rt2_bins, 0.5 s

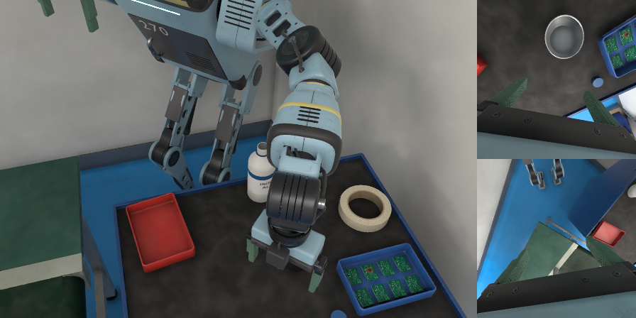R 432 14 1227, 0 0 -100, 0 100 0, 110. L 588 584 968, 0 0 -100, 1 100 0, 110. Camera 978 713 1699, -59 -33 -74, -49 87 0

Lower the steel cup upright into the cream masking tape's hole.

0 128 128 128 128 128 128 0 91 127 122 128 128 126 0
